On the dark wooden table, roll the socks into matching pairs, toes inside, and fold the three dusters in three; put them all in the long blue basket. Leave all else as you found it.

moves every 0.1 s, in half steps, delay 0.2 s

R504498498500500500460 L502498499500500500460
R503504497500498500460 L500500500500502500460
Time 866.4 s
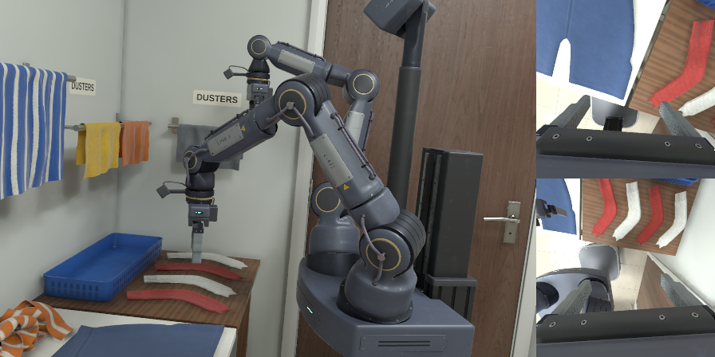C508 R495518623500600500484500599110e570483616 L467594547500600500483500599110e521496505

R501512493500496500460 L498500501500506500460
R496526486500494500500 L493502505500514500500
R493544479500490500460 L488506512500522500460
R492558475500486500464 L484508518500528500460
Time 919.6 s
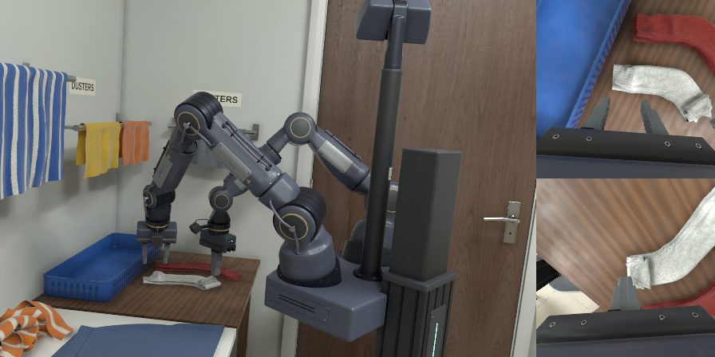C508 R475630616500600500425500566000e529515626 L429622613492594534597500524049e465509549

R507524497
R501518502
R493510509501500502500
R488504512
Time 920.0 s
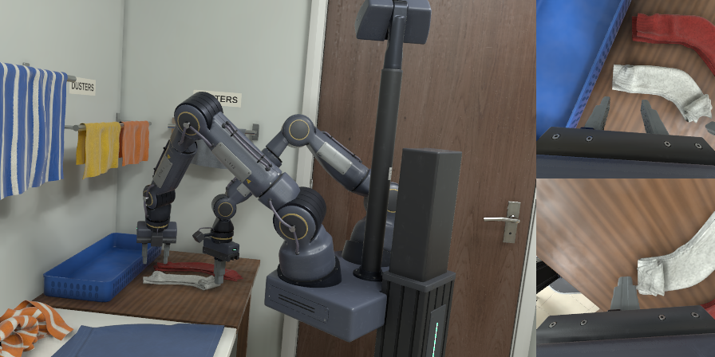C508 R477636614500600500425500566000e527518625 L429622613492594534597500524049e465509549

R487500514
R485498515
R485498515
R486498513
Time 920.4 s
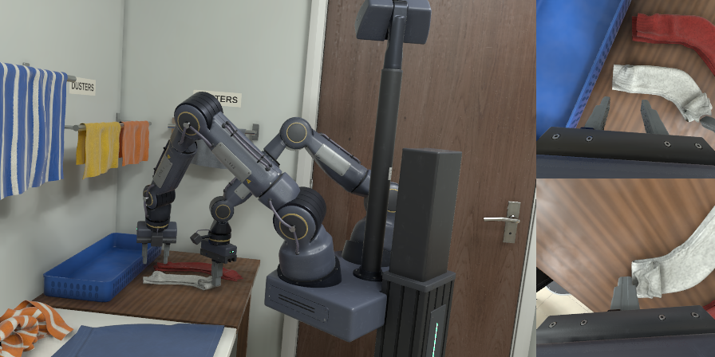C508 R475637616500600500425500566000e526519626 L429622613492594534597500524049e465509549

R491498510
R494498507
hold
hold
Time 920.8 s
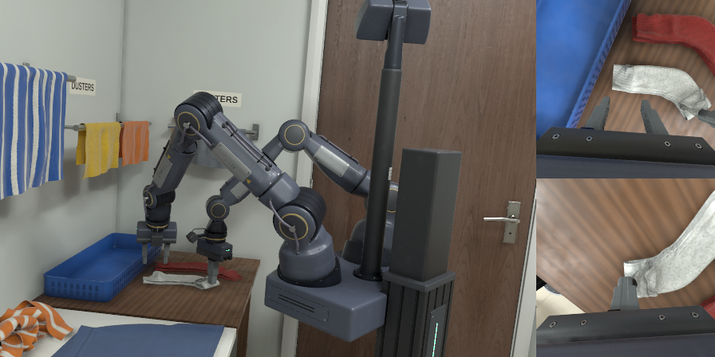C508 R472637618500600500424500566000e526521627 L429622613492594534597500524049e465509549

hold
R501502502
R499504503
R497506503
R497506503
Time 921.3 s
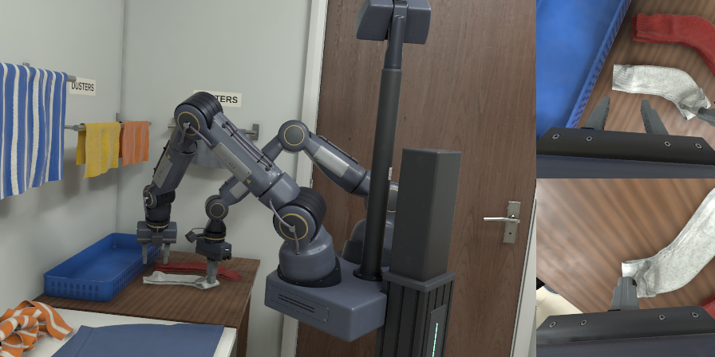C508 R471637619500600500424500566000e525522628 L429622613492594534597500524049e465509549

hold
hold
hold
R498498505500500500540
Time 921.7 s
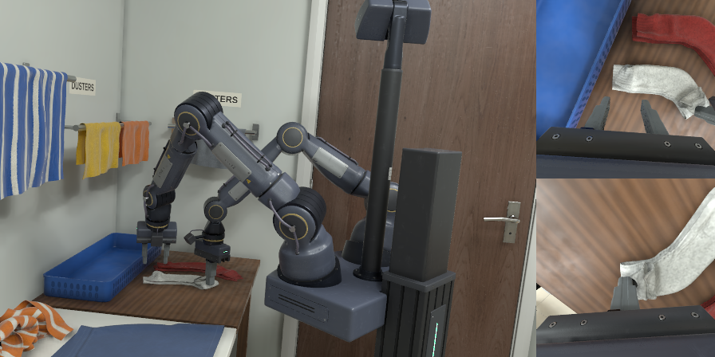C508 R470638620500600500424500566000e525523628 L429622613492594534597500524049e465509549

R493496509501500502540
R487496514503500503540
R483496516503500503540
R481498517501500502540
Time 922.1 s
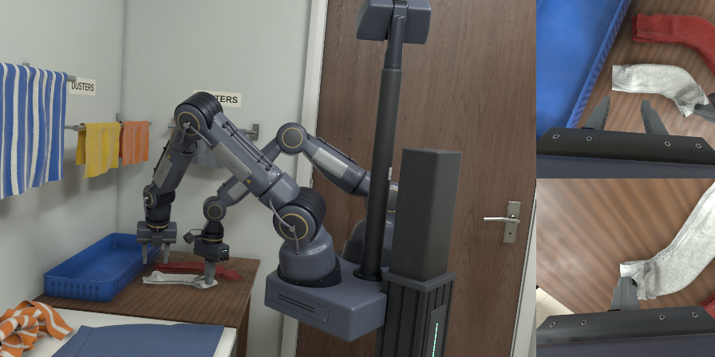C508 R469638621499600501424499565000e524523629 L429622613492594534597500524049e465509549

R484500518501500502540
R484498518501500502540
R483498516500500500540
R486498513500500500528
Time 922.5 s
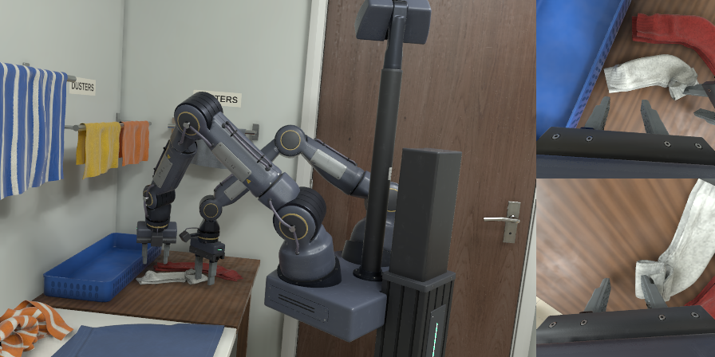C508 R465638625498600502424497565062e523526630 L429622613492594534597500524049e465509549

R492498508
R498498505
hold
hold
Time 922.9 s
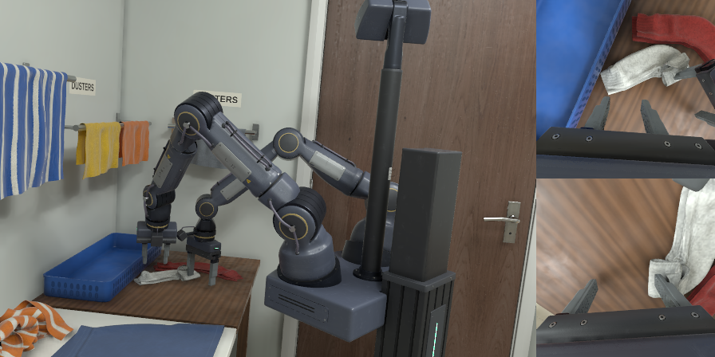C508 R462638627498600502424497565090e523527631 L429622613492594534597500524049e465509549

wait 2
R502490499500500500468
R504482498
R504468498497500499500
R504460500497500497500
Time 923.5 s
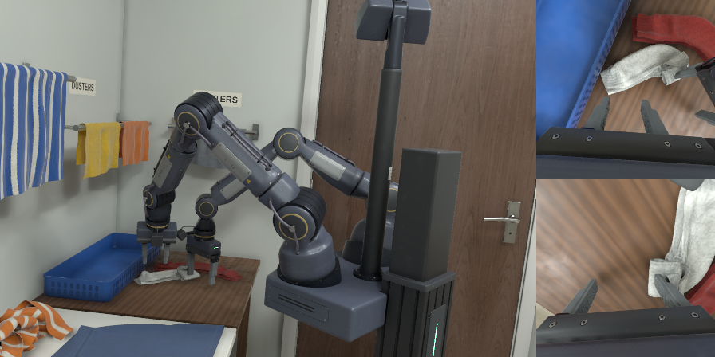C508 R462636627498600502424497565080e523526631 L429622613492594534597500524049e465509549

R495454509
R486460517497500499500
R472468527
R466480532
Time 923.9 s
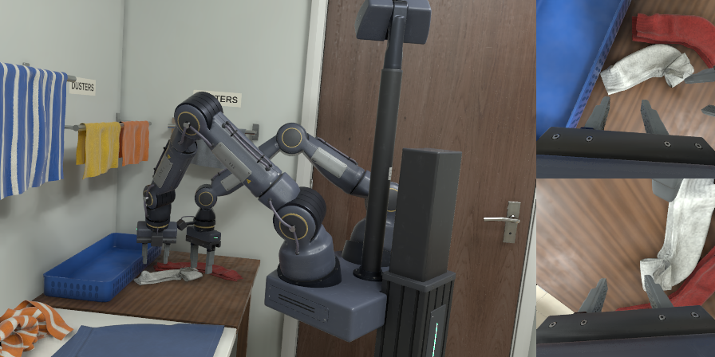C508 R461628628499600500424499565058e525523633 L429622613492594534597500524049e465509549

R459492537
R458502540
R465512535
R475520524
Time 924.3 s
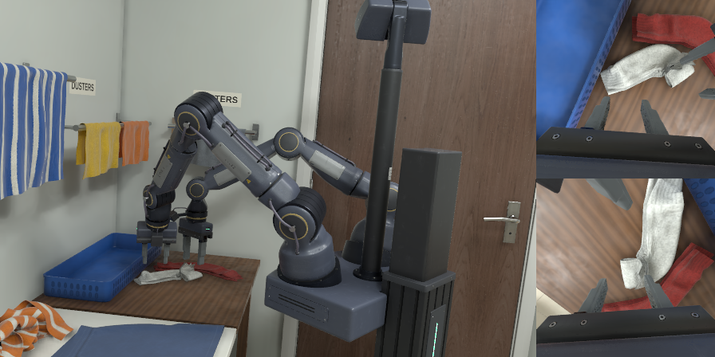C508 R453626636500600500424500566058e522530636 L429622613492594534597500524049e465509549

R486528513
R492532508
R499530503
R501526502
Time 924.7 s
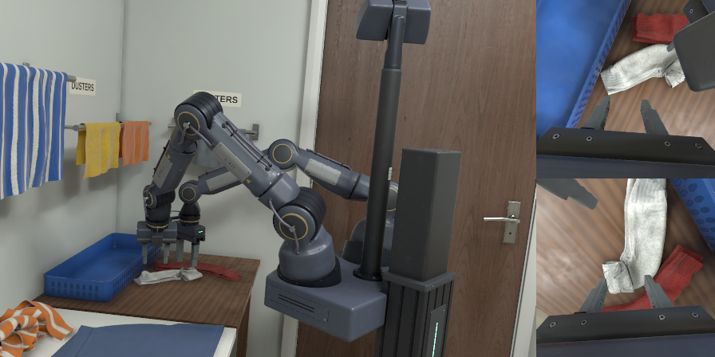C508 R448632639500600500424500565058e519538637 L429622613492594534597500524049e465509549

R501520502
R501510502
R503504501
hold
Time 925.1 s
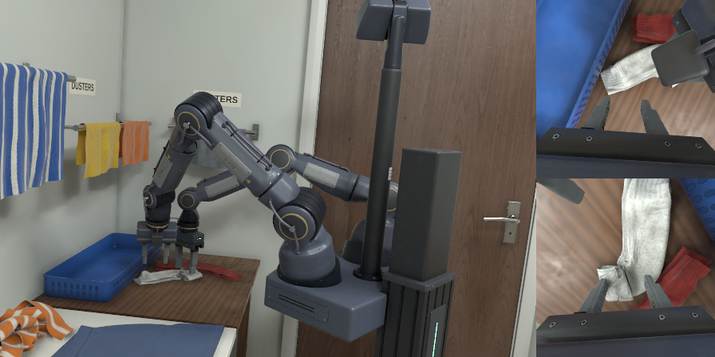C508 R448636640500600500424500566058e518541637 L429622613492594534597500524049e465509549

hold
hold
R506490499500500500522
R509484501
R510484498502500499500
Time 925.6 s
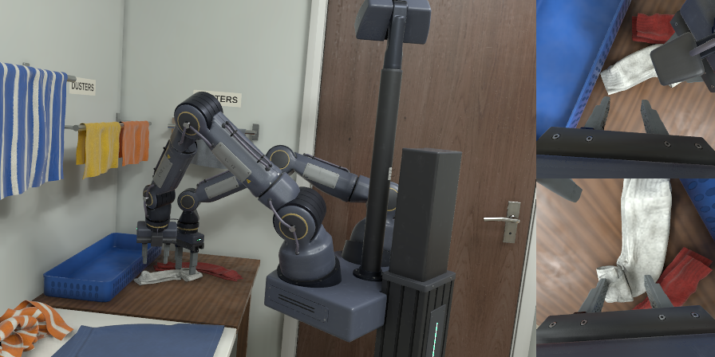C508 R448636640500600500424500566058e519541638 L429622613492594534597500524049e465509549

R511488495
R510496493
R508502494
R507508495
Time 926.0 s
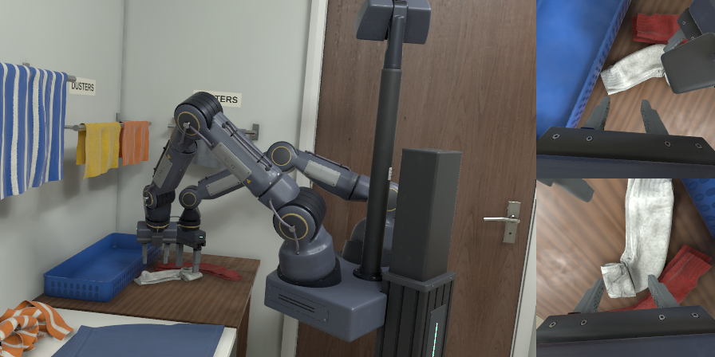C508 R450634639500600500424500566080e519538637 L429622613492594534597500524049e465509549

R506512498
R504510500
R503506501
R503502501
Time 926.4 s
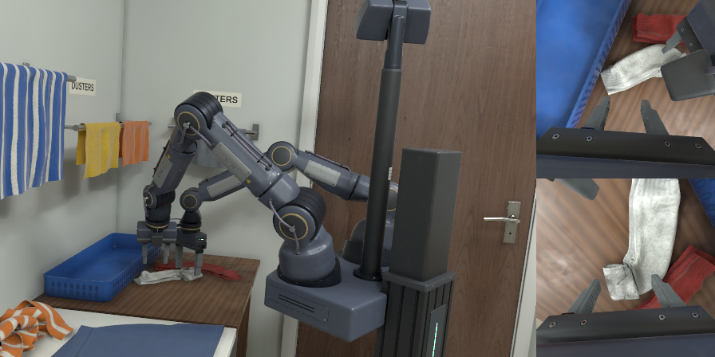C508 R451636638500600500424500566080e519538637 L429622613492594534597500524049e465509549

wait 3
R502498499
R502498499498502501460
R501498502498502501460
R498498505498500501460
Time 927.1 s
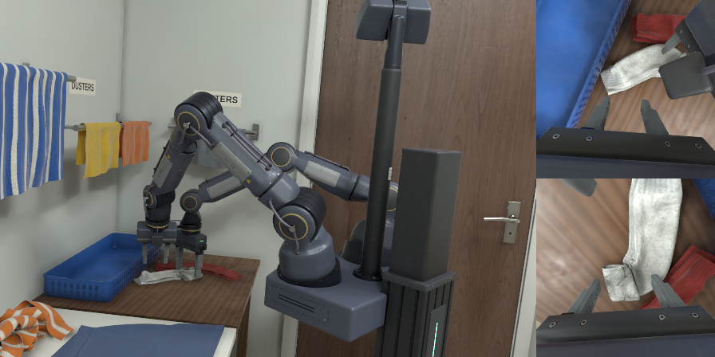C508 R451637638500600500425500566080e519539637 L429622613492594534597500524049e465509549

R497498503
R497498503500500500462
R497496503
R498498505
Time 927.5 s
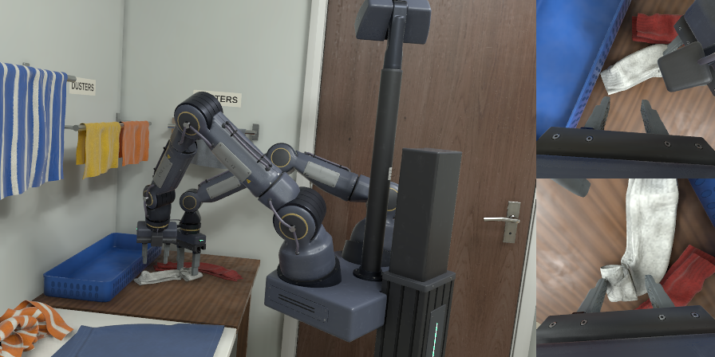C508 R450637639500600499425500566053e519540638 L429622613492594534597500524049e465509549

R498498505
R498498505
R499498503
hold
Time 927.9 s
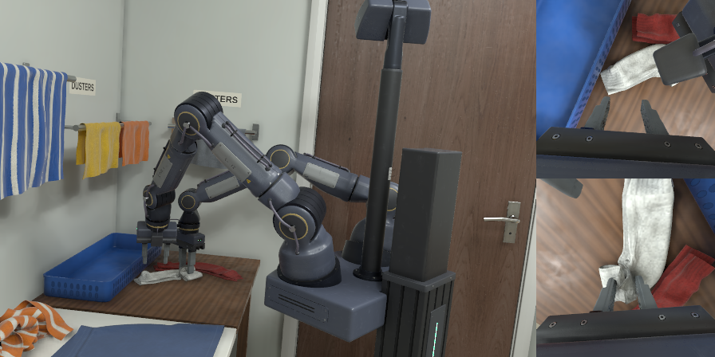C508 R449637640500600499425500566029e519541638 L429622613492594534597500524049e465509549

hold
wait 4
R501498502500500500470
hold
R499500503500498500500
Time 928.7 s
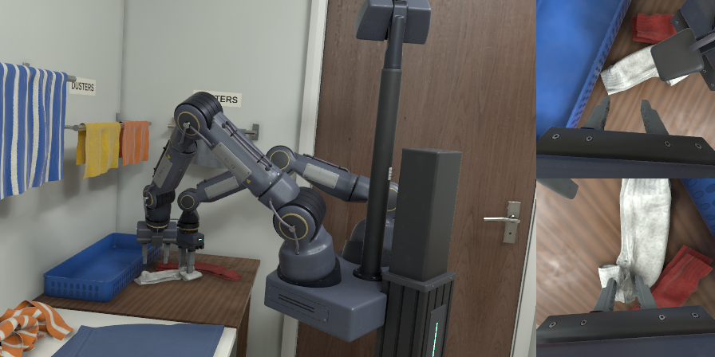C508 R448637640500600499425500566029e518542638 L429622613492594534597500524049e465509549

hold
hold
hold
hold
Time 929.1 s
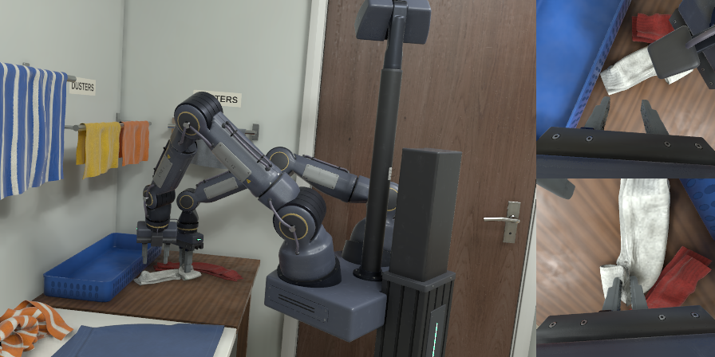C508 R448637640500600500424501565007e518543638 L429622613492594534597500524049e465509549

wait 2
R504494498
R506488498
R510478493
R514470492503502501500
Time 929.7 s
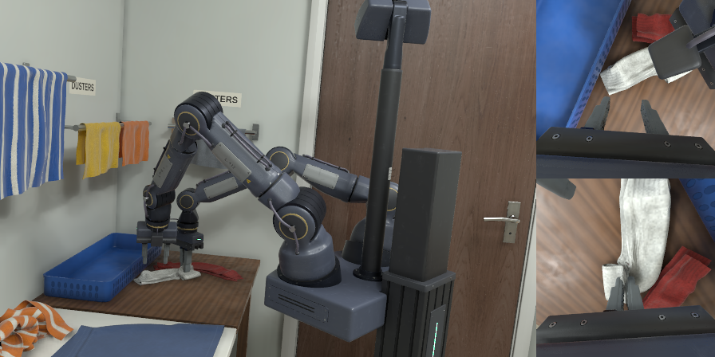C508 R448636640500600500424500565005e518542638 L429622613492594534597500524049e465509549

R519466488e510462487
R522468486e512462486
R526472480
R529478477
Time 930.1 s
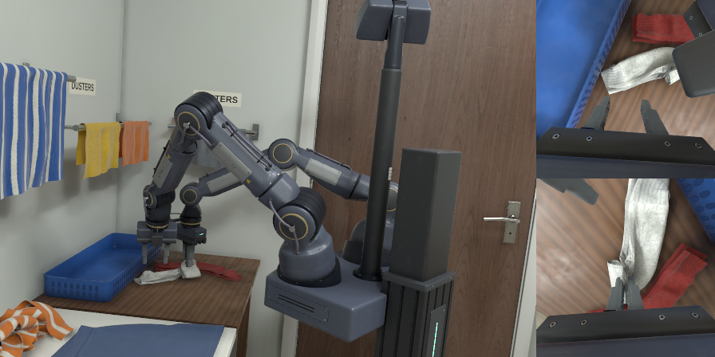C508 R450631638500600501425499566005e520536637 L429622613492594534597500524049e465509549

R534488472
R536498472
R537506474
R536510472
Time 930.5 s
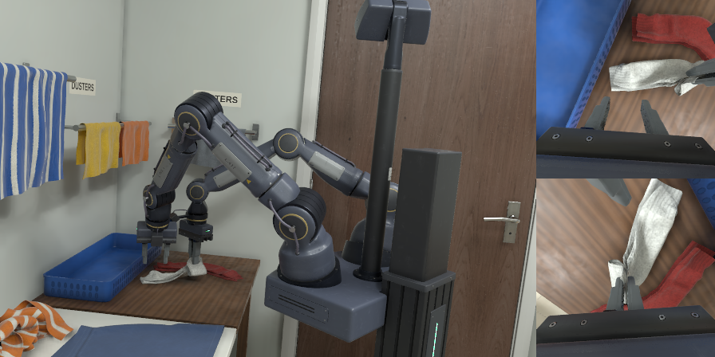C508 R457628633500600501425499566005e524527634 L429622613492594534597500524049e465509549

R534516472
R532520473
R531522476
R533520475
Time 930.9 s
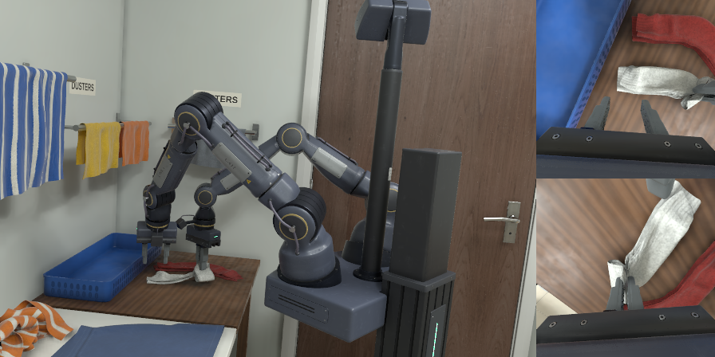C508 R463631627500600501425499566005e525523631 L429622613492594534597500524049e465509549

R536516472
R539508468
R543504464
R544502466
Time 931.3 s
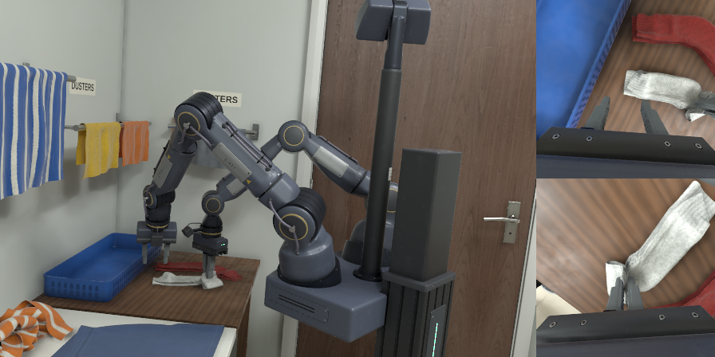C508 R469634622500600501425499566005e526522629 L429622613492594534597500524049e465509549

R543500464
R543500464
R542500465
R539500470
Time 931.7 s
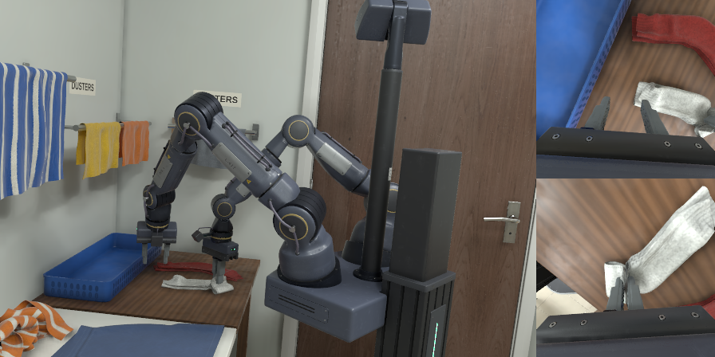C508 R479635614500600501425499566005e529516624 L429622613492594534597500524049e465509549

R532500478
R520498485
hold
hold
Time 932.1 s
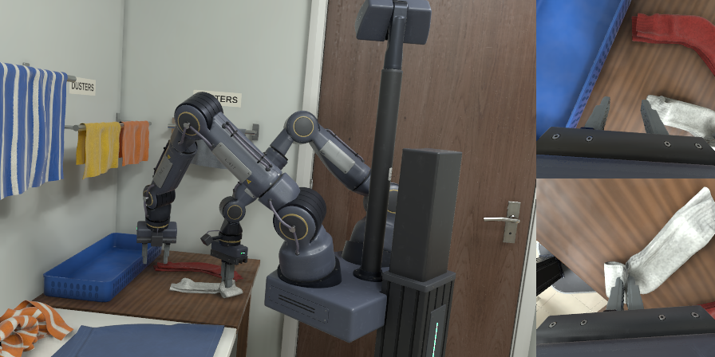C508 R484635609500600501425499566005e530514621 L429622613492594534597500524049e465509549

R503500501
hold
hold
hold
hold
hold
R502498499
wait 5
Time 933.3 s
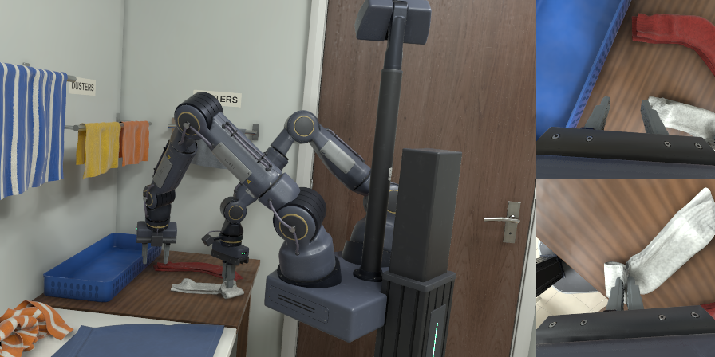C508 R485635609500600501425499566005e530514620 L429622613492594534597500524049e465509549

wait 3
R503494501
R503488501
R502476499
R502466499498498501500
R503458501
R502456504
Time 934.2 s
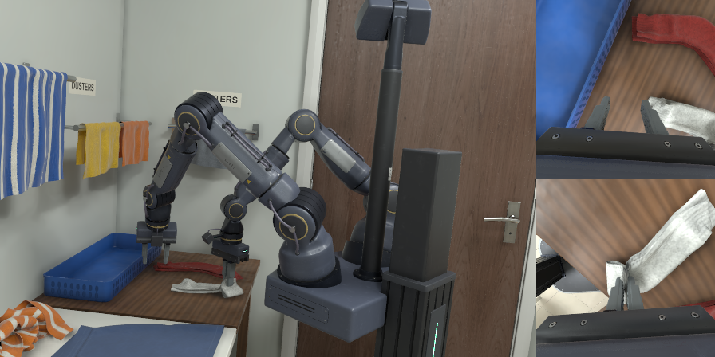C508 R485633609500600501425499566005e531512621 L429622613492594534597500524049e465509549

R496456506499500498500
R492458508
R489458511
R491458510
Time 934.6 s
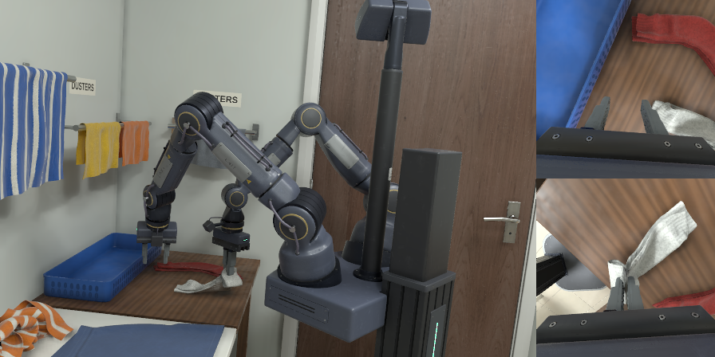C508 R484625609500600500424500565005e535508623 L429622613492594534597500524049e465509549

R491460510
R491464508
R494474507
R497482503
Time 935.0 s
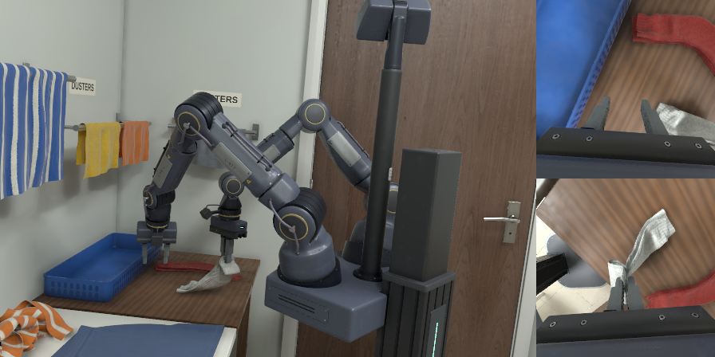C508 R481615612500600500424500565005e539504625 L429622613492594534597500524049e465509549

hold
hold
hold
hold
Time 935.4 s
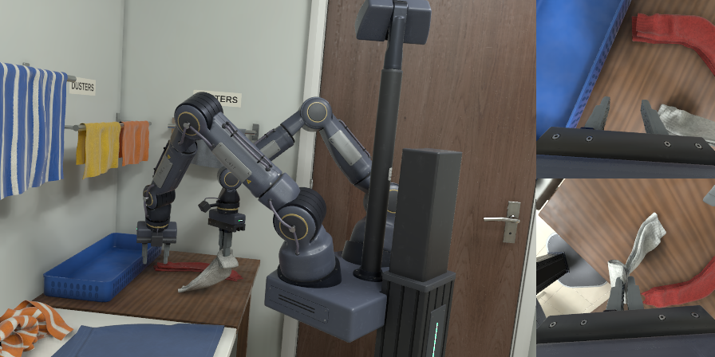C508 R480612612500600500424500565005e539504626 L429622613492594534597500524049e465509549

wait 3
R504502505
R505506507e497500497
R507516510500498500500
R507522512501496502500
R509528516501494502500
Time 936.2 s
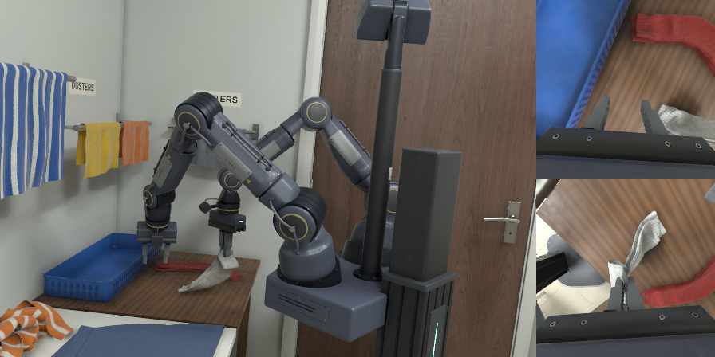C508 R481614613500600500424501565005e539504626 L429622613492594534597500524049e465509549

R510526518500494500500
R510528518500494500500
R509530516
R509532511497496499500
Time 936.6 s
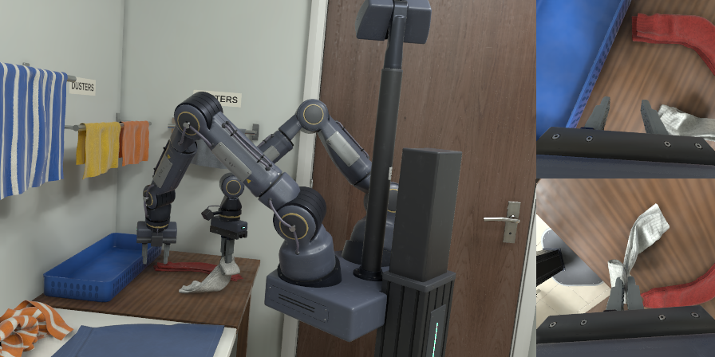C508 R482620617500600500421500562005e537506628 L429622613492594534597500524049e465509549

R509532507497498497500
R510532502495498493500
R509532496494500492500
R507530497492500491500
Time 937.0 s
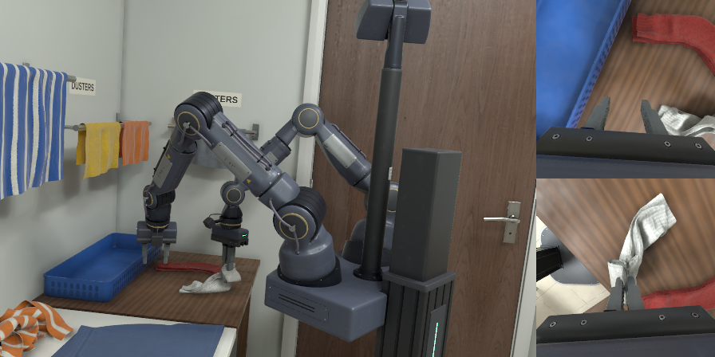C508 R484627618502600498420503560005e534510630 L429622613492594534597500524049e465509549

R507526497491500489500
R504520500489500485500
R500514500486500482500
R497510503484500478500
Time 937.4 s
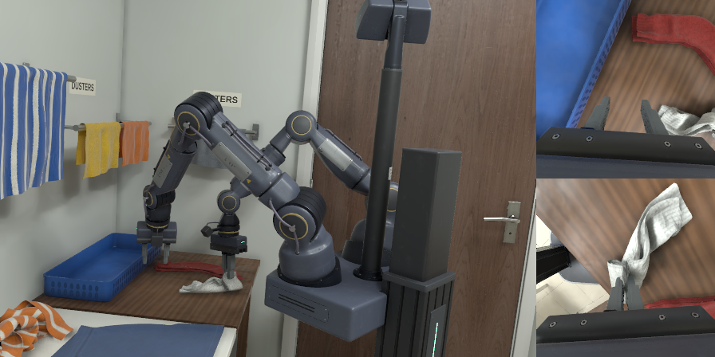C508 R485633618511599492421513560005e530516634 L429622613492594534597500524049e465509549

R497508503482500479500
R497506503482500477500
R497506503484500478500
R498506505484500478500
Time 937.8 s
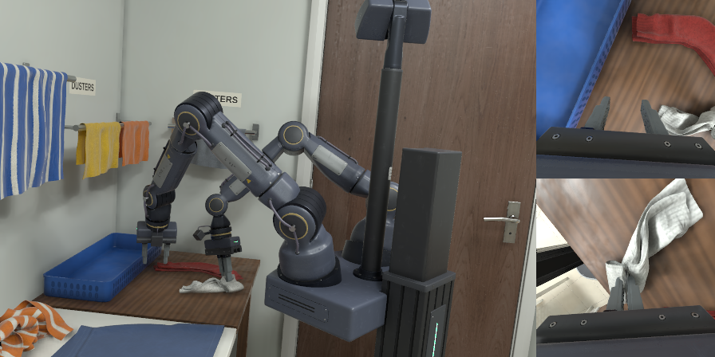C508 R483635618525595480425532557005e525526641 L429622613492594534597500524049e465509549

R498504505484500478500
R496504506484500478500
R495504504485500480500
R499502503490500487500
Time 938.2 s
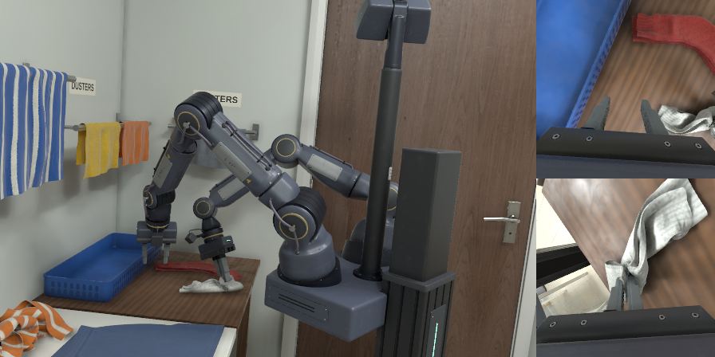C508 R482636619538588471430548553005e522534644 L429622613492594534597500524049e465509549

R501500502492500492500
hold
hold
hold
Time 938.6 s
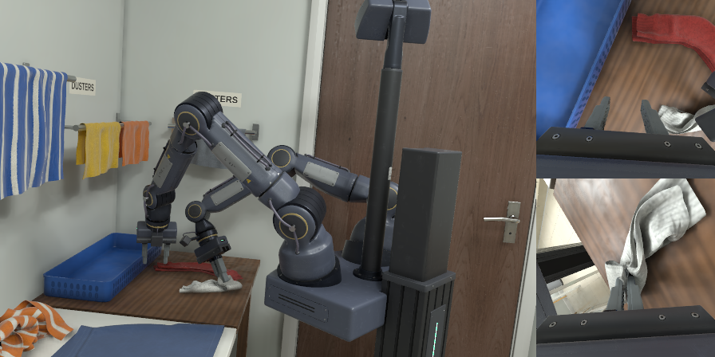C508 R482636620545582465435557549005e520543645 L429622613492594534597500524049e465509549

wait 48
R504496498503500501500 L504500500500500500460
R504494498505500507500 L506500499
R506488498510500513500 L511502500
R506482498514500518500 L513502499
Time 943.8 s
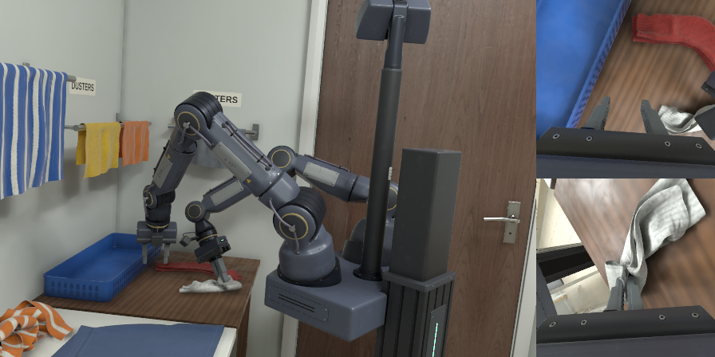C508 R482636620545582466434557550005e520543645 L429622613492594534597500524049e465509549

R505478496516500522500 L515504500
R505476496516498522500 L516506497
R507476497518498523500 L518506497
R507476495518498523500 L520506496499500498500
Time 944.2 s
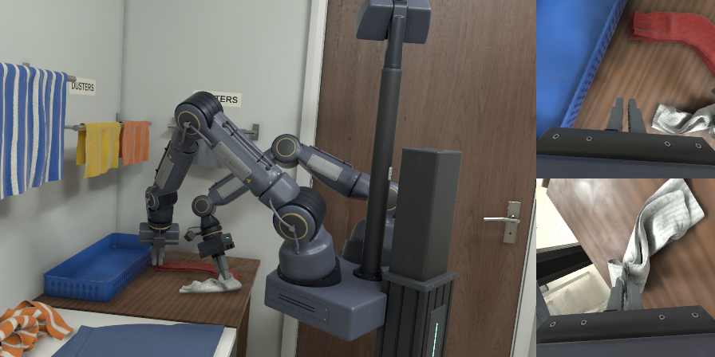C508 R482633619535590473429544554005e523532643 L431623613492594534597500523007e465509550

R508478492517498523500 L528508495501500493500
R507480491517496523500 L537512491503498488500
R509482490517492523500 L542512486504498483500
R509480485517490523500 L546512485505498481500
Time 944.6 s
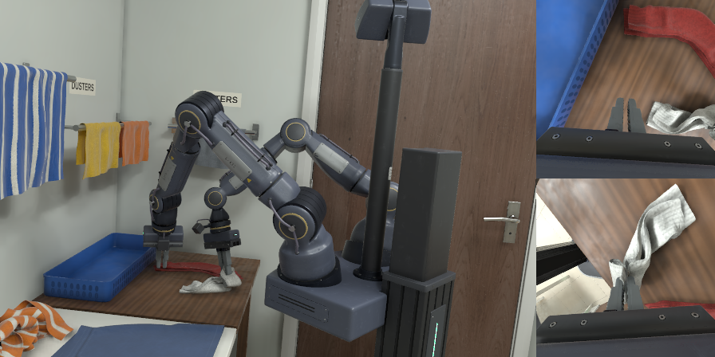C508 R483628618519597486422523558005e530517637 L436625612495594534597496524007e464509548

R510482487515492524500 L548512484507500480500
R510482487515492524500 L548514484506500478500
R511482489515492524500 L546512485504498479500
R510482487513492521500 L542510486503498481500
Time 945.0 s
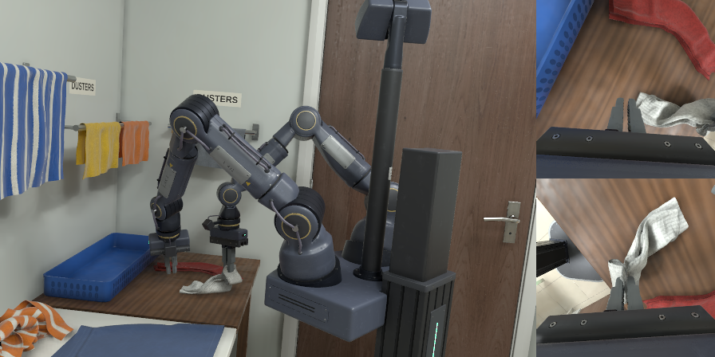C508 R485625615503600498416503554005e536507629 L445628609507592538595482524007e462513542

R507486491511494515500 L533508490503500486500
R505490496507496510500 L521504493503500492500
R504496498 L510502498
hold
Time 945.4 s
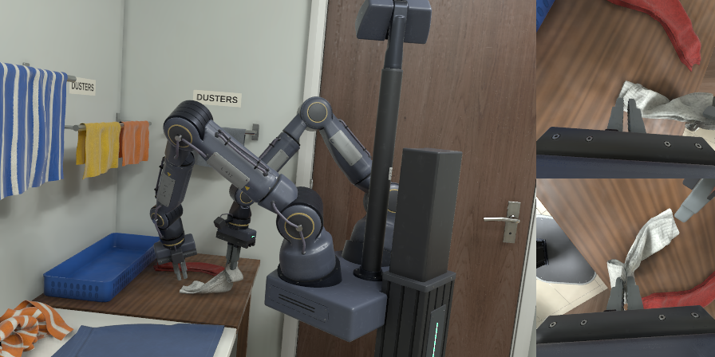C508 R486622613490599507414488550005e540502621 L452630606518590540592471524007e460516538

L503498501500500500500
hold
hold
hold
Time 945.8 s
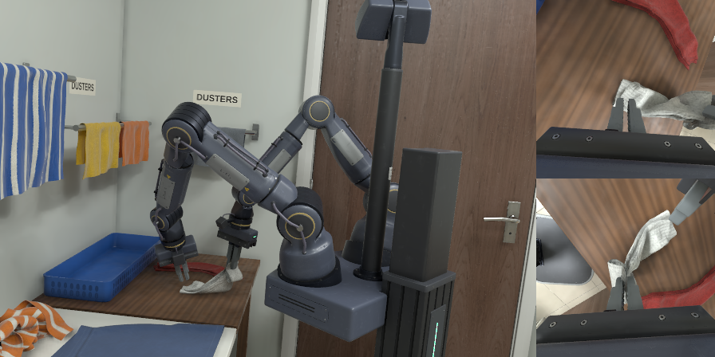C508 R486622613488599507414486549005e540502621 L453630606519590540592470525007e460516537

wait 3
L503502501
L506506504
L509512507
L513516510
L514520512
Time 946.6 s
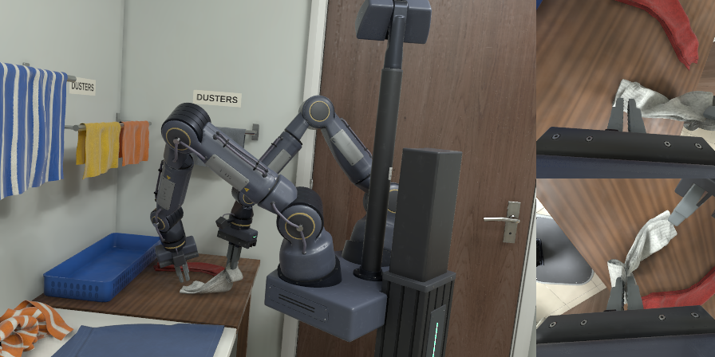C508 R486622613488599507414486549005e540502621 L453631606519590540592470525007e460517538

L514522512
L510516509
L507508506
L503502503
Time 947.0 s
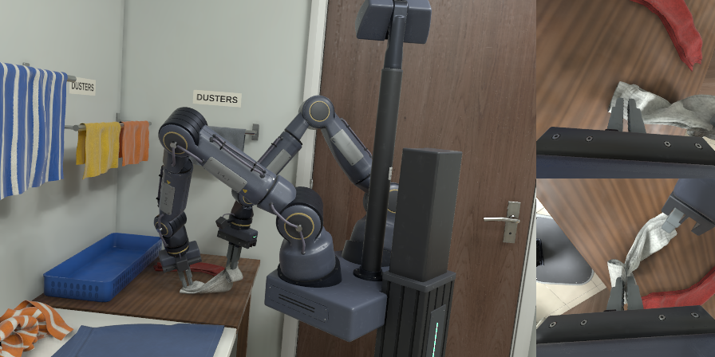C508 R486622613488599507414486549005e540502621 L456636609519590540592469525007e457520541

hold
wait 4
L503500501
hold
L503502501
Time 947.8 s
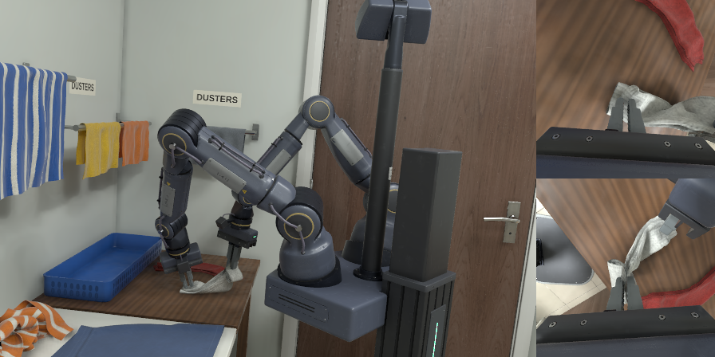C508 R486622613488599507414486549005e540502621 L456637609519590540592470525007e457520542

hold
L504502500
hold
L505500502
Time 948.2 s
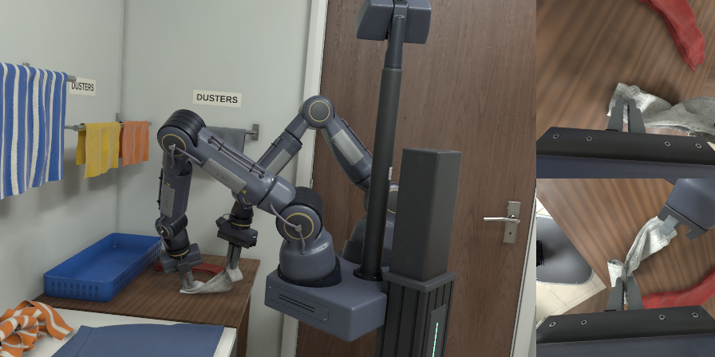C508 R486622613488599507414486549005e540502621 L456637609519590540592470525007e457521542

L503500501
L503500501
hold
hold
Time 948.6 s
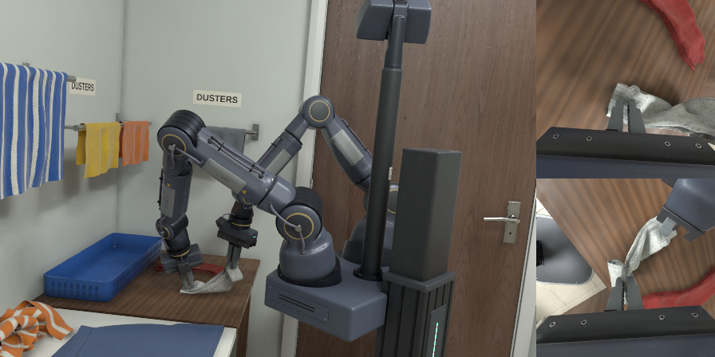C508 R486622613488599507414486549005e540502621 L456638609519590540592470525007e456521542

R501498502500502500500 L499500503
R496498506499506498500 L494500507500498500500
R489498511496510495500e491510508 L486498513
R487498514494514492500 L481498517500496500500
R484498518492518491500 L476498521500494500500
R479498518492520491500 L475500524500494500500
